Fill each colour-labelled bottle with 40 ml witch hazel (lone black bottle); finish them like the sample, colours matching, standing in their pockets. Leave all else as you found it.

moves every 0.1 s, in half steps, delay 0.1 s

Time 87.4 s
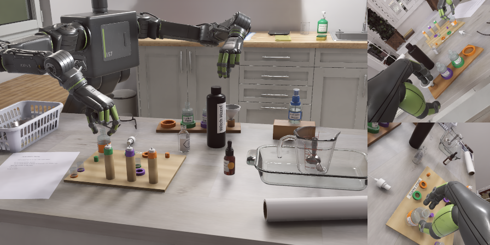C519 R436607543500600500598500479029t515524624i524569625m506568626r490540566l479539559e349559586 L536589634492598481537521591046t515484624i524423625m506423625r490459566l479461560e527567732

Rt500506500i500495500m501494500
Rt500506500i500495500m500495500
R500498504i500495500m500495500
R500498504498498500500t500505500i500495500m500494500
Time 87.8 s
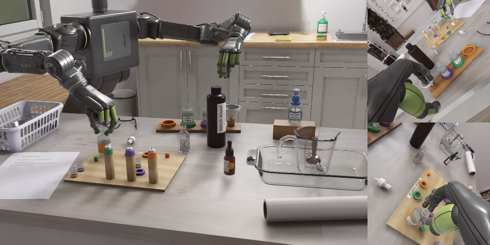C519 R436607543499600500598501480018t515530625i524564625m507562626r490540566l479539559e349559586 L536589634492598481537521591046t515484624i524423625m506423625r490459566l479461560e527567732

Rt500506500i500495500m500495500
R500498502500498500500t500503500i500494500m500495500
R500496502t500505498i499498499m500498499
R498486502t501513496i498495498m499495497r500500498l500500499
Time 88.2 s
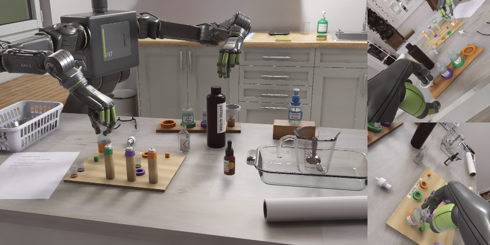C519 R436607543499600500598501481010t515533625i524559626m507557626r490540566l479539559e349559585 L536589634492598481537521591046t515484624i524423625m506423625r490459566l479461560e527567732

R500474504t502521492i498492496m499493495r500500497l501500497
R508464513t502521492i498490496m499491495
R515462524i498488495r500500497l501501497
R524468535500498500500m500492497r500500497l501501497
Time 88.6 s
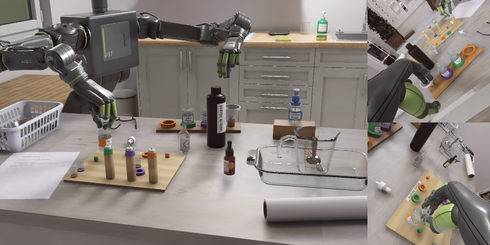C519 R437602545499600500598501481006t515536624i524560626m506555624r490540563l479539557e350559585 L536589634492598481537521591046t515484624i524423625m506423625r490459566l479461560e527567732

R532478544500496500500i497486495m500494498
R546484561500494500500r500500497l500500498
R558484578500494498500
R563486583500494498500r500501497l500500498e533506486
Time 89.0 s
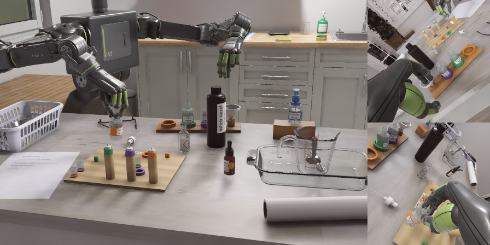C519 R446598556499600500599501485005t515537624i524561626m506554624r491540559l479540554e352560584 L536589634492598481537521591046t515484624i524423625m506423625r490459566l479461560e527567732

R560490581500494500500e542502483
R560492581500494500500e548510484
R563496585500494500500t502517494i498485495r499501499l500501499e556514483
R563500585500496500500t502511497i498488496m500497499e563512484
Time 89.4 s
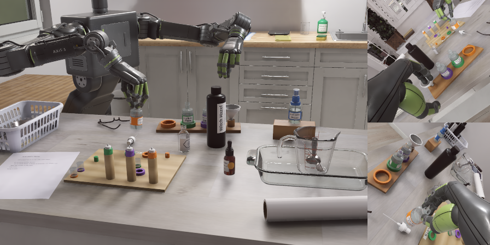C519 R460596573500600500599500489005t515537624i524561626m506554624r491541557l479540552e361561581 L536589634492598481537521591046t515484624i524423625m506423625r490459566l479461560e527567732

R563502583500496500500r499501499e567514486
R563504583500494498500t502512496r500501499l500501499e571516489
R558506578500494498500t502514495i498490496e572516493
R553506572500494500500e568514496
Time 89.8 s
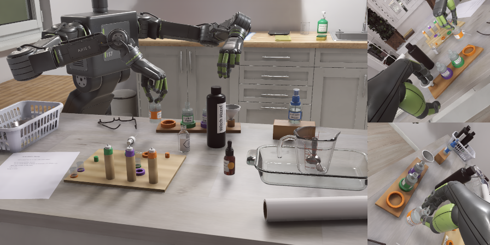C519 R474598591500600500600500493006t515535624i524560626m506554625r490542556l478541551e375564578 L536589634492598481537521591046t515484624i524423625m506423625r490459566l479461560e527567732

R546506561500496500500e566508500
R532504546500496500500
R520502530
R508500515
